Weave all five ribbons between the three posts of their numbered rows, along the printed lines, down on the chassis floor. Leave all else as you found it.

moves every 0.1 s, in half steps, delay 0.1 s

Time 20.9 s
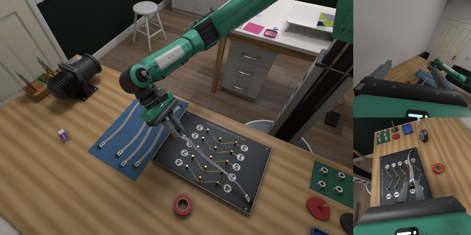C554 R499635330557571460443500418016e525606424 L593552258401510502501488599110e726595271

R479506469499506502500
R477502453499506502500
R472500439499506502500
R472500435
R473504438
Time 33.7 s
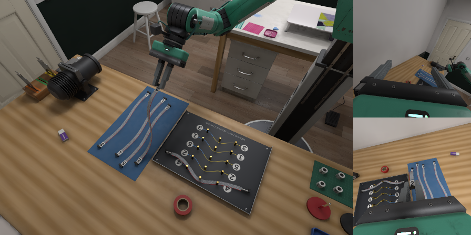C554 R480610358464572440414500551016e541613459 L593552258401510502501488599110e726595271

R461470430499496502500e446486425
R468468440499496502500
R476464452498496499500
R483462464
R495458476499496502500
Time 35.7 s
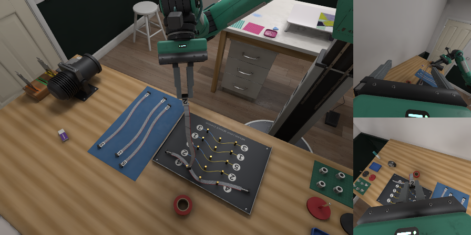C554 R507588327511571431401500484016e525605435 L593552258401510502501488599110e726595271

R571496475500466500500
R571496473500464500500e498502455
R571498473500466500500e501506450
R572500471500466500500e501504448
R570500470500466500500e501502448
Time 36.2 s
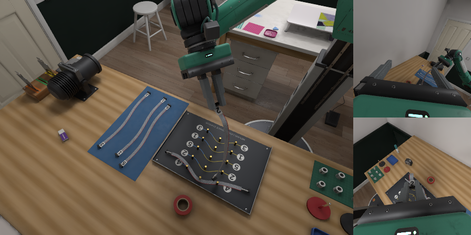C554 R526588320532571438412499453016e525606424 L593553258401510502501488599110e726595271

R565502472500470500500e503502449
R560506474500472500500e506506452
R554510478500476500500
R546512481500480500500
R540514483500482500500
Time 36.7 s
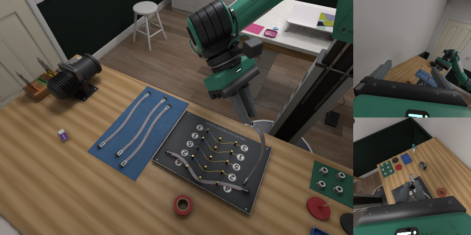C554 R543590312547572449427499432016e526607413 L593552258400510502501488599110e726595271

R532512488500486500500
R524510491498490499500
R518508495498492499500
R512506499
R504500500500498500500
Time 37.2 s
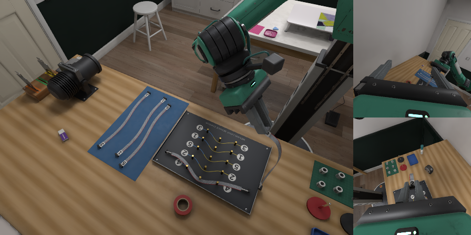C554 R550594309553571454435499424016e528608410 L593552258400510502501488599110e726595271

hold
R501498503
hold
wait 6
R504496502
hold
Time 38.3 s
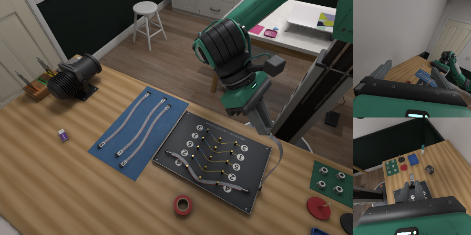C554 R550594309553571454436499424016e528608410 L593552258400510502501488599110e726595271

hold
hold
R504496502503500499500
R504494502
R504494502500500500500
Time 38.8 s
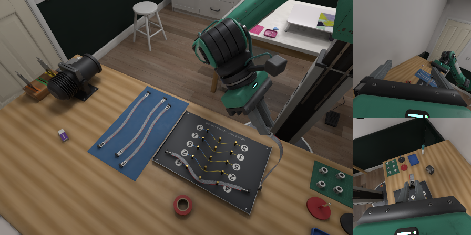C554 R550593309554572455436500423016e528607409 L593552258400510502501488599110e726595271

hold
R504496502
hold
R502496501
R502496501
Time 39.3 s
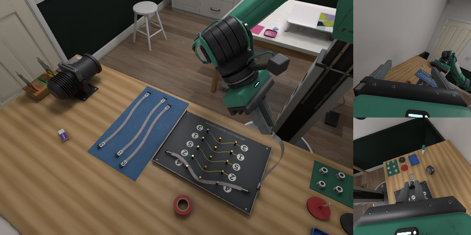C554 R551593309554572455436500424016e528607409 L593552258400510502501488599110e726595271

hold
R504496502
hold
hold
hold
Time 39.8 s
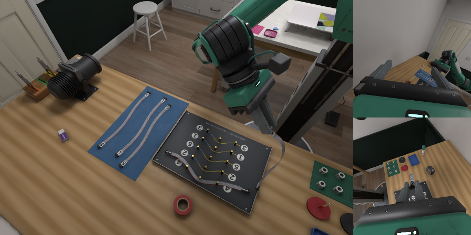C554 R551592309554572455436500423016e528607408 L593552258400510502501488599110e726595271

hold
hold
R501504503
R500512504499496497500
R495524506496494494500
R489530510496494494500e513518515
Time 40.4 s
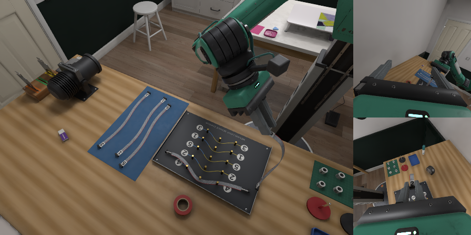C554 R551594309556570456437501422016e528609410 L593552258400510502501488599110e726595271

R480532520495492496500e511514520
R472530529497492497500e505508528
R459524538
R446518548500498500500
R439516554501500503500
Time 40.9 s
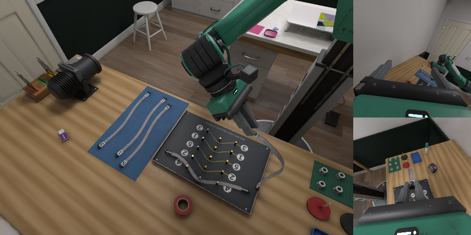C554 R542602316560567457441501419016e529610420 L593552258400510503501488599110e726595271

R438516555
R444524552502502501500e498496543
R446532546500504500500e504502539
R453540540
R458548536500502500500
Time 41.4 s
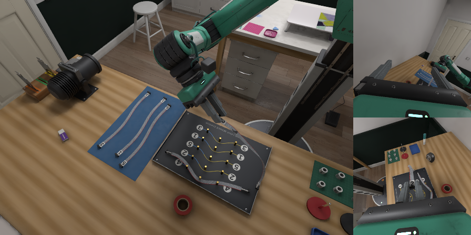C554 R526609329559568456440500420016e528608433 L593552258401510502501488599110e726595271

R459554532502500501500
R457554531503498503500
R456554529504494506500
R458552525505492509500
R460546521507494510500e494496493
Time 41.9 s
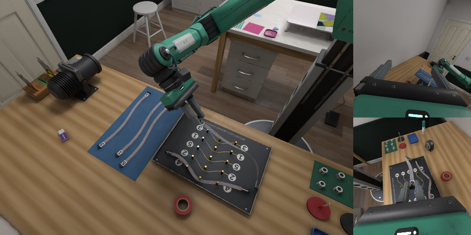C554 R513625337558570459442500419016e527607438 L593552258401510502501488599110e726595271

R464538517506498507500
R471530507
R475524497501504503500
R477516483499506502500
R476510470500506500500
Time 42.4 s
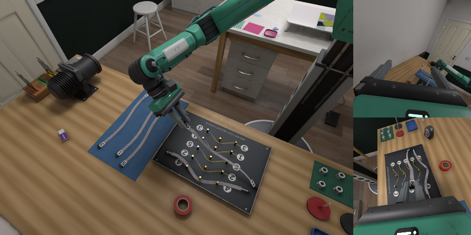C554 R504634339555574461442501419016e526607434 L593552258401510502501488599110e726595271

R473504453500506500500
R472500439499506502500
R472500435
R475504438
R478512451501500503500
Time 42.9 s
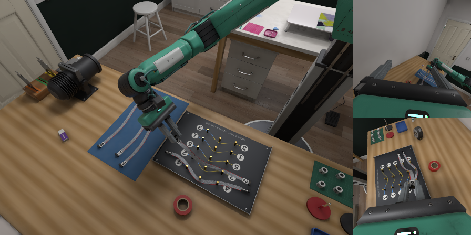C554 R497636325554573459439501421016e524605421 L593552258401510502501488599110e726595271

R483522468501498503500
R492534490498494499500e506498461
R498542510496494498500e509506480
R508544530497494497500e511514505
R513540545498496495500
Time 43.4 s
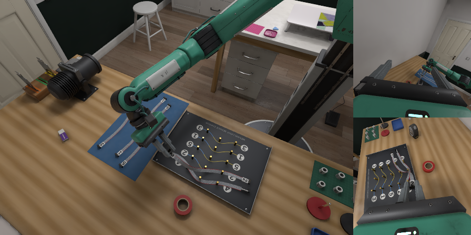C554 R493645319556573460442500419016e525605411 L593552258401510502501488599110e726595271

R520532553496498494500
R525522557494500493500
R527516558494504493500
R525512557495506496500
R525514551499506497500
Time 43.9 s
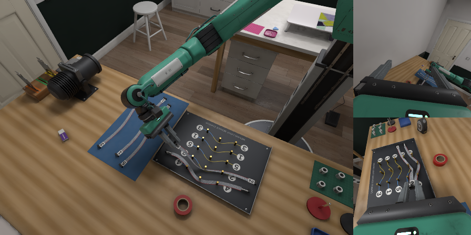C554 R497652332560568458442500419016e528609424 L593552258401510502501488599110e726595271

R522518543501506498500
R518526534502504501500e519514531
R513532525503504503500e518514519
R508540517504506506500
R503542512506508507500
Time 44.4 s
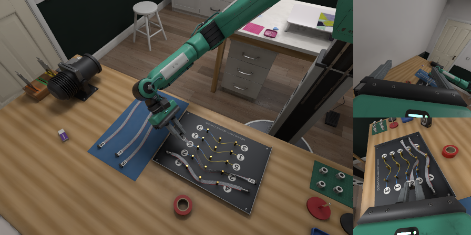C554 R502660343556569455437500422016e534614437 L593552258401510503501488599110e726595271

R499540508505508504500
R497538507503508503500
R492530503501506503500
R488524501
R487512499500498500500
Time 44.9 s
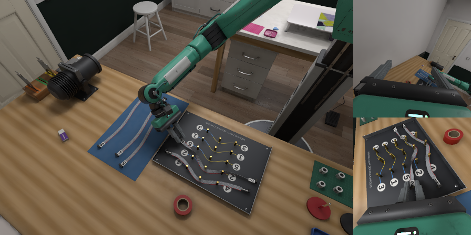C554 R501670345551572453432500426016e535615438 L593552258401510502501488599110e726595271

R485502495500492500500
R482498492500486500500
R483498490500482500500
R482498487499480502500
R483498488501480503500
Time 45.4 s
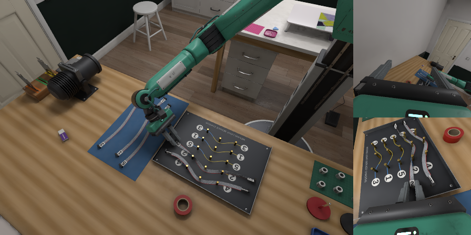C554 R496672343556571458440500420016e531613429 L593552258401510502501488599110e726595271

R486496487502480501500
R488496488502482501500
R492498490499486502500
R496498494499492502500
R499496497500496500500
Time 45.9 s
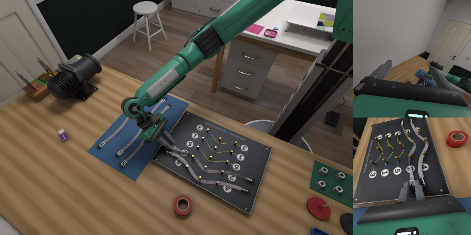C554 R492672339562572468455500411016e526607414 L593552258401510502501488599110e726595271

hold
hold
hold
hold
hold
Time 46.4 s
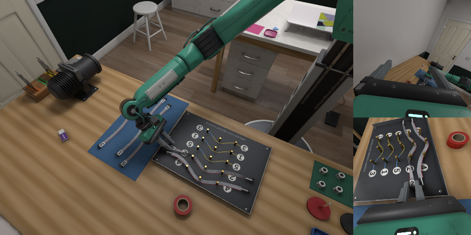C554 R491672339563572469456500410016e526607413 L593552258401510502501488599110e726595271

hold
hold
hold
hold
hold
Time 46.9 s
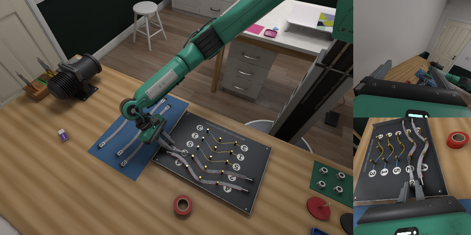C554 R491672339563572469456500410016e526607413 L593552258401510502501488599110e726595271

R504498502500500500511
hold
R502498501
hold
hold
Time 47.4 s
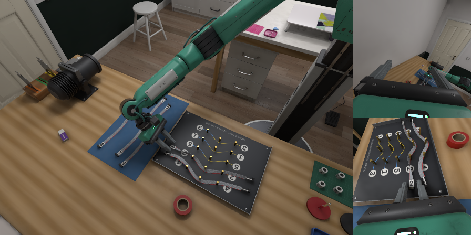C554 R491672339563572469456500410027e526607413 L593552258401510502501488599110e726595271

hold
hold
hold
hold
hold
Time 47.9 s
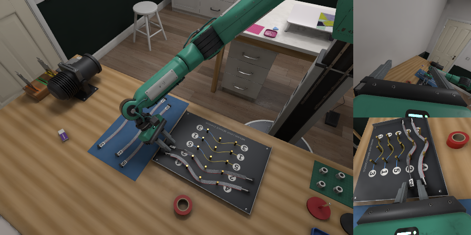C554 R491672339563572469456500410027e526607413 L593552258401510502501488599110e726595271

hold
hold
R504488502499500502504
R503474503
R503456508500506500500
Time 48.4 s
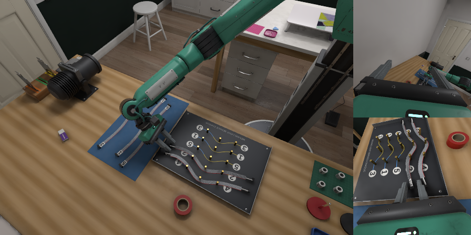C554 R491670339562572469456500410031e526607415 L593552258401510502501488599110e726595271

R502444514500514500500e503506543
R500452524500524500500
R504468530500532500500
R504480535498536499500
R502488534498536499500
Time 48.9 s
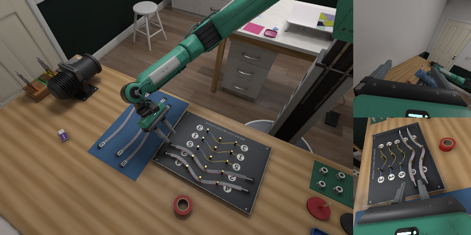C554 R491659344554572458439500421031e529610434 L593552258401510503501488599110e726595271

R501492533500534500500
R500492535500534500500
R502492536498536499500e534514561
R502492536498536499500
R502492536500534500500
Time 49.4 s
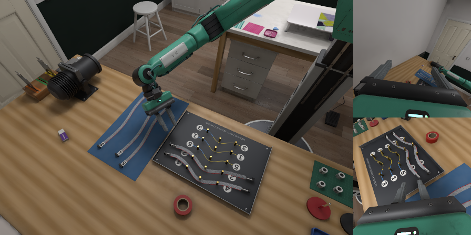C554 R491657353539572443418500443031e535612450 L593552258401510503501488599110e726595271

R501492538500534500500
R502494536500536500500
R502496536500536500500
R501494538498534499500
R500494539500534500500
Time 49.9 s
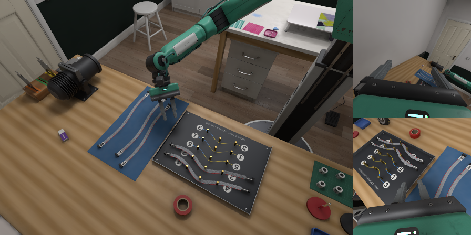C554 R490656364516572432403500477031e547612469 L593552258401510503501488599110e726595271

R500496539500536500500e547508536
R501496538499536502500
R501496538500534500500
R501496538500534500500
R500498539500536500500
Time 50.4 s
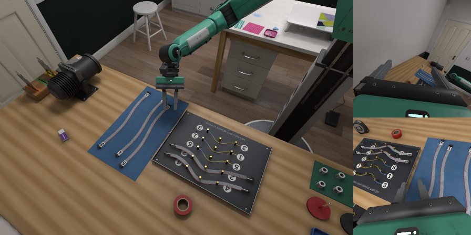C554 R490655373496572431400500507031e558613478 L593552258400510503501488599110e726595271

R500498539500536500500
R500498539499534502500
R500498539499534502500
R499502541500536500500
R499506541500536500500
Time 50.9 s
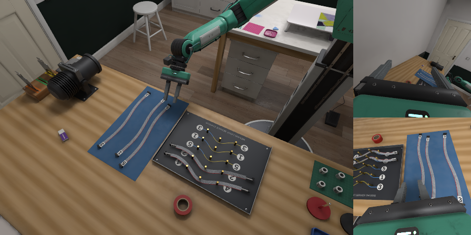C554 R489655385471571436409500542031e575617483 L593552258401510503501488599110e726595271

R498518539500534500500
R497528531502530501500
R498530519502520501500
R499524508
R499512502500502500500
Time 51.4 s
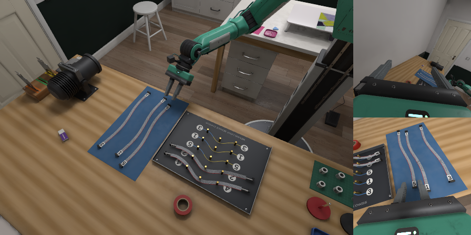C554 R488661393456572446423500564031e586623480 L593552258400510502501488599110e726595271

hold
hold
hold
R500508500
R497522497
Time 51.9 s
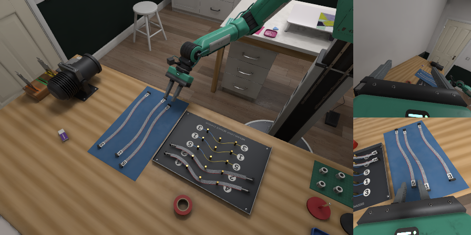C554 R488662393456572446423500564031e586623479 L593552258400510502501488599110e726595271

R494534493499500502500
R494540493
R495536496
R499526497
R500512500
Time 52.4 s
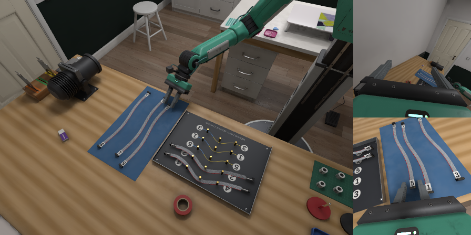C554 R486673391455571446423500564031e586626476 L593552258401510502501488599110e726595271

hold
hold
hold
R501500503500500500469
hold
R502500501
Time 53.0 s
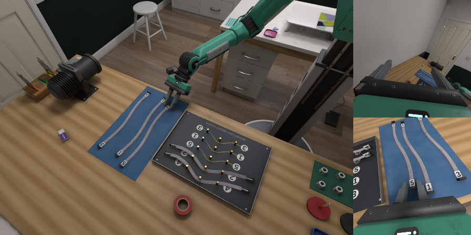C554 R486673392455571446423500564016e586626476 L593552258401510502501488599110e726595271

hold
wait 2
R501478498500498500500
R501456498500496500500
R498440499500496500500
R497436497498496499500e481490509
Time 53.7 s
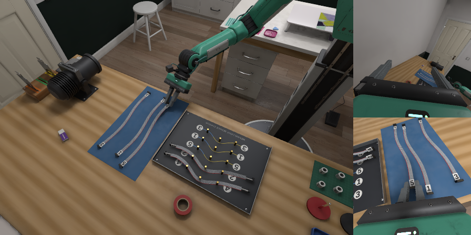C554 R486667391456571446422500563016e584624478 L593552258401510502501488599110e726595271

R494428493498494499500e475490506
R494422489500494500500e466488507
R490412483500496500500
R485404476500496500500
R482402468500494500500
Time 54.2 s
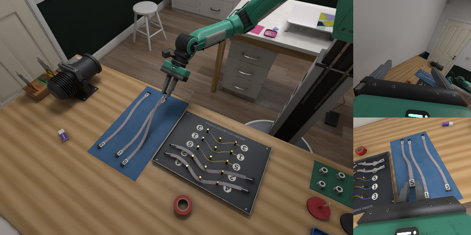C554 R484648388458571444420500560016e577621479 L593552258401510502501488599110e725595271

R478406462
R474410455500496500500
R472418450500494500500
R467424441500494500500
R463432435499496502500
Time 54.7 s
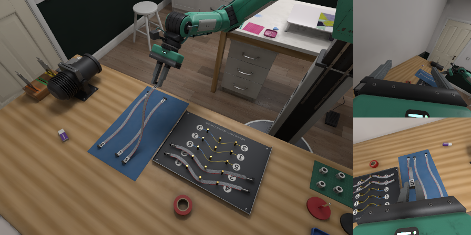C554 R476622375462572442417500555016e552614472 L593552258401510502501488599110e725595271

R461442430497496501500
R460452427498494499500
R457460424500494500500
R454466422499496502500e437478421
R459470429499496502500e451484423
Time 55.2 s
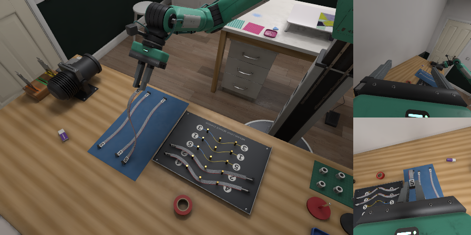C554 R466609357465572440414501552016e535608459 L593552258401510502501488599110e726595271

R466468439499496502500e459482431
R477466454e467482446
R486462463499498502500e473484453
R496456474500496500500
R506450483498494499500
